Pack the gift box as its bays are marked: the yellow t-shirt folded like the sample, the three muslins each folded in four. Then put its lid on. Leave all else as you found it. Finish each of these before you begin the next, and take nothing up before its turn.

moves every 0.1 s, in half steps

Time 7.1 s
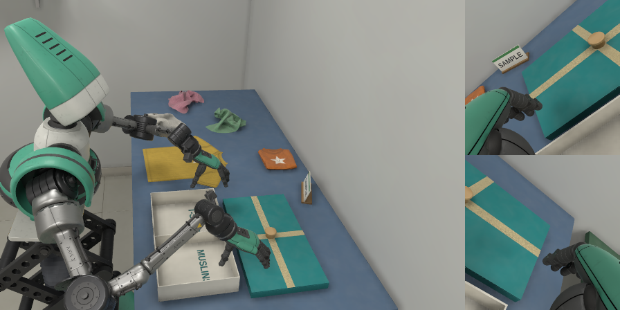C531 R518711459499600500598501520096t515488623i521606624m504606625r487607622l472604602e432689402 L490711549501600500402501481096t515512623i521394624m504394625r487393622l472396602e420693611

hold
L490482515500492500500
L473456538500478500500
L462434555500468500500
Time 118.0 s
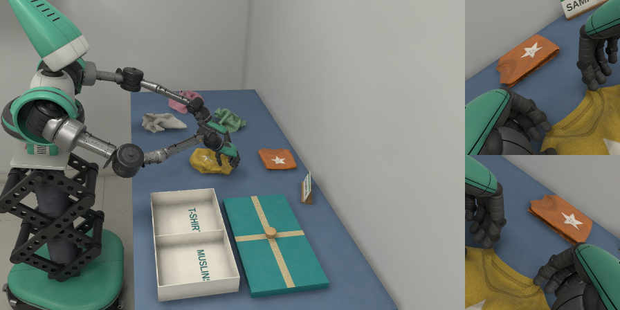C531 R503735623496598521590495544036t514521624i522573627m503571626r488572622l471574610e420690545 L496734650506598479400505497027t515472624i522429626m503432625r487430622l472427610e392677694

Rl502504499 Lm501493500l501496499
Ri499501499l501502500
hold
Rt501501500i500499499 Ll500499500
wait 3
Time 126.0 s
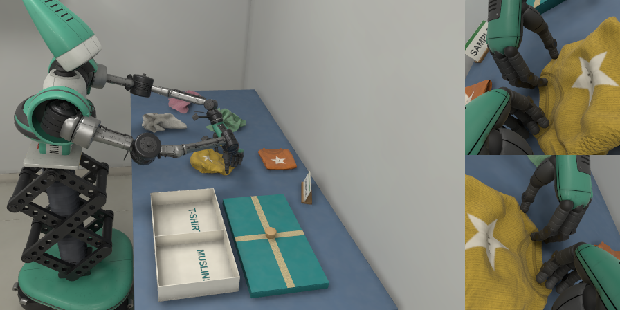C531 R507741623500600500519500598041t515519625i521575625m504575626r487576621l472578609e433686559 L498741653500600500434500575041t515481625i521425625m504425625r488425622l472422609e404682691

Rt500505500i500496501m500495500r500496500l500496500 Lt500495500i500504500m500504501r500505500l500505500
R500508500m500494500r500495500 Li500505500
R501508503t500506500i500495500m500494500l500496500 L501508498t500495500m500505500r500505500l500505500
Rt500506500i500493500m500494500r500495500l500496500 L501508498t500495500i500505500m500505500r500505500l500505500
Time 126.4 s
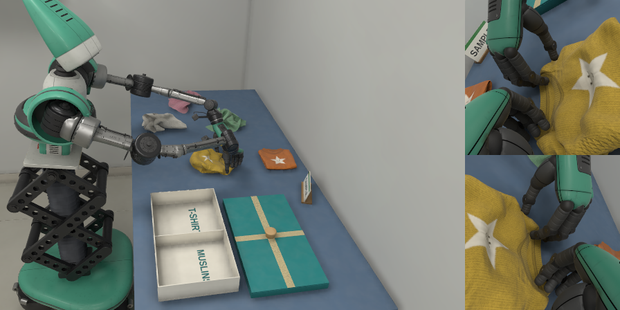C531 R507741623500600500519500598033t515522625i521570626m504569626r487571621l472574609e433686559 L499740652501600500434500575032t515476625i521429625m504430625r488430622l472428609e404682691

R500508504i500493500m500494500r500495500l500495500 Lt500495500i500505500m500505500r500505500l500505500
Rt500506500i500494500m500494500l500495500 L500508500t500495500i500505500m500505500r500505500l500505500
R500508504t500506499i500493499m500494499r500495500l500495500 L501508498t500495500i500505500m500505500r500505500l500505500
Rt500507499i500493499m500494499r500495500l500495500 Lt500495500i500505500m500505500r500505500l500505500
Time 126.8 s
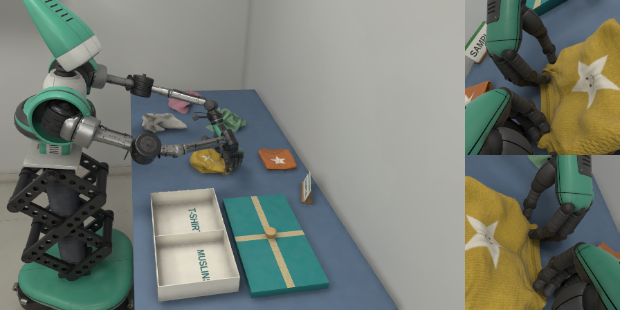C531 R507741624500600500519500598021t514526625i521562625m504563626r487565621l472567609e433685560 L499740652501600500434500575020t515471625i521435625m504436625r488436622l472434609e404682691

Rt501506500i500494500m500494500l500494500 L501508498t500495500i500505500m500505500r500505500l500505500
R501506503i500495500m500495500r500495500l500494500 Lt500495500i500505500m500505500r500505500l500505500
R500506504t501504500i500495500m500494500r500495500l500494500 L500510500t500495500i500506500m500505500r500505500l500505500
R500508504t500506500i500494500m500493500l500494500 L502510501t500495500i500506500m500505500r500505500l500505500
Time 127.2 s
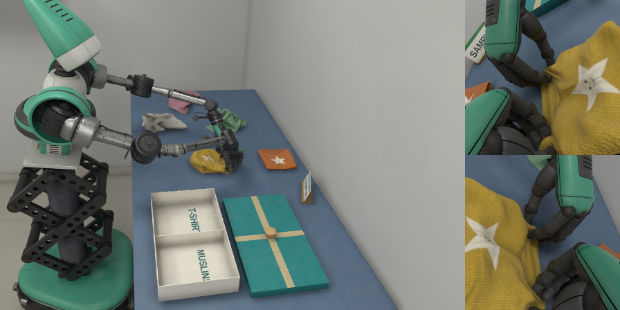C531 R507741625500600500519500598011t515530625i521556626m504557626r487559621l472560609e433685560 L499740651501600500434501575010t515465625i521440626m504441625r488442622l472440609e405682690

R501508503t500507500i500494500r500495500l501494500 L502508501t500495500i500506500m500505500r500506500l500505500
R502508501i500493499m500493499r500495500l501494500 Lt500494500i500507500m500505500r500506500l500505500
R502508501t501508499i500493498m500492498r500495500l500494500 L499510502t500494499i500507499m500505500r500506500l501505500
Rt502516495i499491497m500494497r500492500l500494500 Lt499493499i500503499m500505500r500506500l501505500
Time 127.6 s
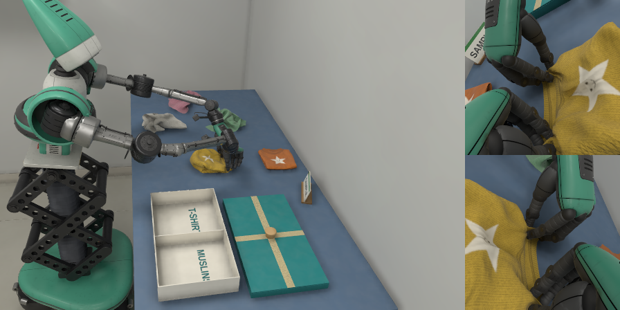C531 R507741625500600500519500598004t514533626i522552626m504552627r487554622l472554610e433685561 L499740651501600500434501575002t516461625i521443627m504446626r488449622l472446609e405682690

Rt504532487i498483493m501490495r500493500 Lt499492499m500506499l500505500
Rt507544476i497475487m501487492 Lt500497499m500507499l500504500
Lt500492497i500506498m500503498
Lt502476490i499516495m501507496
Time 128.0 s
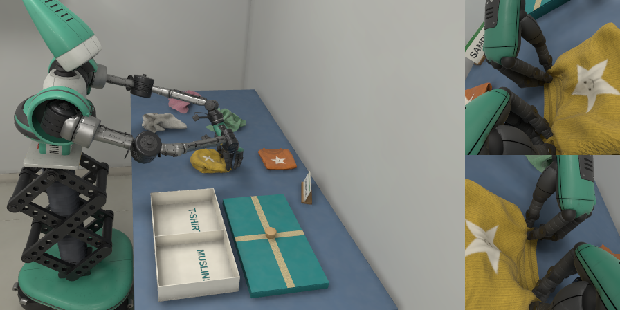C531 R507741625501600500519500598001t515536625i520551626m509552626r487547622l472549610e433685561 L499740651501600500434500575000t515461625i521443626m503448626r488453622l472451609e405682690

L500510504t504462480i498523490m501510494
Ri498475487 Lt506457475i497526488m502513493
hold
hold
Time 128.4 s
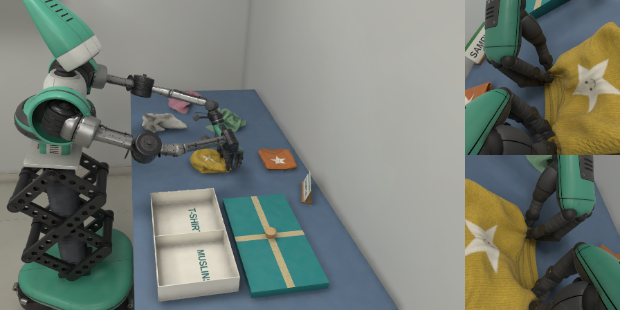C531 R507741625501600500519500598001t515536625i521552626m509552626r487547622l472549610e433685561 L499740651501600500434500575000t518460625i523445626m509447626r488453622l472451609e405682690

hold
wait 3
R498500499 L497502501
R498492499 L497496501
R498486499 L497488501
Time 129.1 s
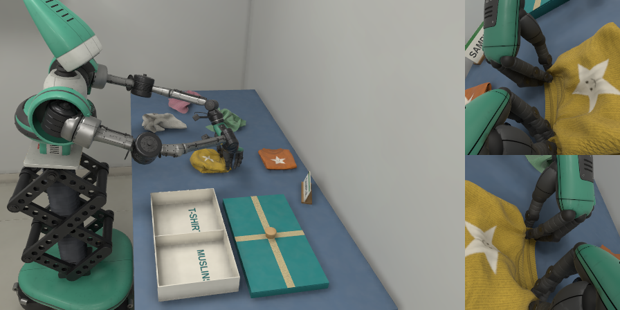C531 R507741625500600500519500598001t515536625i521552626m509553626r487547622l472549610e433685560 L499740651500600500434500575000t518460625i523445626m509447626r488453622l472451609e405682690

R498480499 L498482499
R494474499502500496500 L495476497500500496500
R488472496503500490500 L488474496503500490500
R487472495504500488500 L486472497504500488500
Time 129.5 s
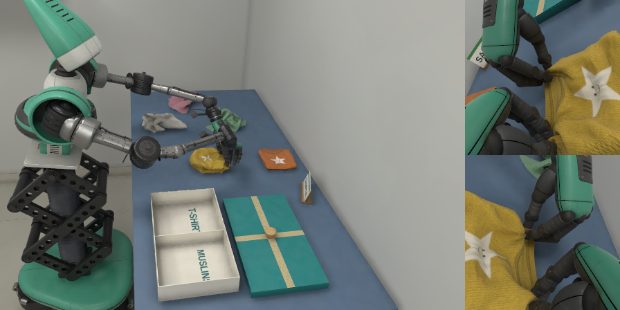C531 R505736625504600501519498598001t515536625i521552626m509553626r487547622l472549610e433687555 L498735651504600502434501575000t518460625i523445626m509447626r488453622l472451609e403681694

R487474495504500488500 L487472495504500488500
R487472495504500488500 L488472496502500488500
R487474495502500488500 L486472497502500488500
R487472495504500488500 L486472497504500488500
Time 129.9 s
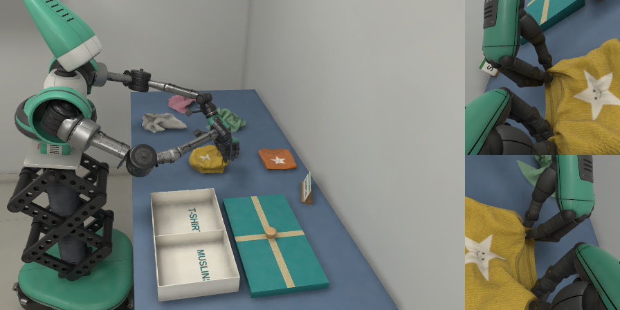C531 R503730624513599503519494598001t515536624i521552626m509553626r487547622l472549610e431690547 L496729650513599504435506575000t518460625i523445626m509447626r488453622l472451609e399680701

R486472497504500488500 L486472497504500488500
R480470494504500488500 L480472494502500488500
R474472493503500486500 L474470493502500488500e478486533
R471470491503500486500 L471470491505500487500
